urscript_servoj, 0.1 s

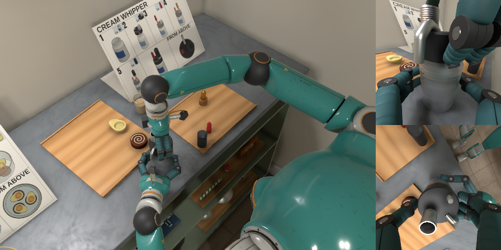R joints 120 17 -70 67 -83 97 103, 477 121 122, 1 0 -100, -89 45 0, 74, tips 0 -47 145, 12 45 147, -12 45 146. L joints 18 34 -1 130 -114 44 -114, 476 127 55, 65 -73 -19, -75 -66 0, 65, tips 0 44 145, 12 -38 147, -12 -38 146. Torso joints 433. Base. Camera -25 463 963, 47 -42 -78, -67 -74 -1
servoj([2.0894, 0.3043, -1.2260, 1.1755, -1.4528, 1.6844, 1.7961]) # right
rq_move(105) # right
set_thumb([0.000, -0.047, 0.145]) # right
set_index([0.012, 0.045, 0.147]) # right
set_middle([-0.012, 0.045, 0.146]) # right
servoj([0.3064, 0.5991, -0.0156, 2.2665, -1.9912, 0.7695, -1.9835]) # left
rq_move(124) # left
set_thumb([0.000, 0.044, 0.145]) # left
set_index([0.012, -0.038, 0.147]) # left
set_middle([-0.012, -0.038, 0.146]) # left
set_torso([0.433])
set_base([0.000, 0.000, 0.0000])

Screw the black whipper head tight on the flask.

servoj([2.0902, 0.3033, -1.2263, 1.1736, -1.4532, 1.6843, 1.7960]) # right
rq_move(90) # right
set_thumb([0.000, -0.050, 0.145]) # right
set_index([0.012, 0.048, 0.147]) # right
set_middle([-0.012, 0.049, 0.146]) # right
servoj([0.3043, 0.5969, -0.0148, 2.2667, -1.9936, 0.7686, -1.9824]) # left
rq_move(154) # left
set_thumb([0.000, 0.016, 0.140]) # left
set_index([0.012, -0.016, 0.142]) # left
set_middle([-0.012, -0.015, 0.142]) # left
